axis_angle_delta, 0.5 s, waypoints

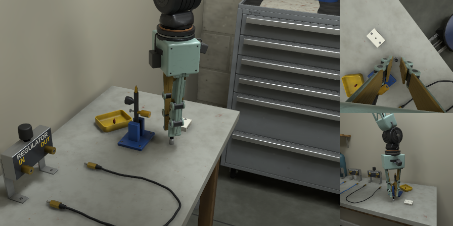R 687 -393 59, 0 1 -100, -65 76 1, 24. Camera 373 479 606, 30 -82 -48, -93 -36 3

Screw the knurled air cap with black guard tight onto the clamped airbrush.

position: 0.0 0.0 -3.5; rotation: -0.93 -0.31 -0.18 0.5
